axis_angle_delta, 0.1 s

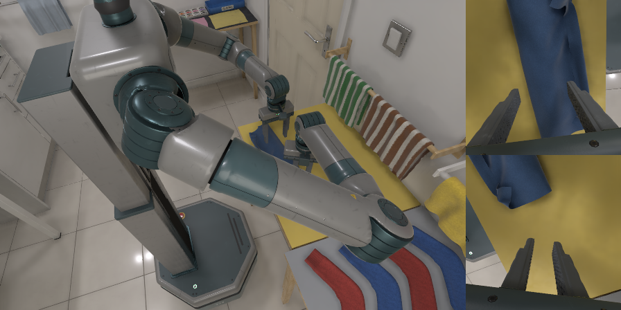R 452 -130 850, 0 0 -100, 86 -51 0, 30. L 460 109 821, 2 1 -100, -100 -1 -2, 76. Base. Camera 132 -585 1641, 12 63 -77, 95 -30 -9

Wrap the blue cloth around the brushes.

right position: 0.0 0.0 0.0
left position: 0.2 -0.2 -2.3; rotation: 0.00 -0.53 0.85 1.8
base: 0.0 0.0 0.0
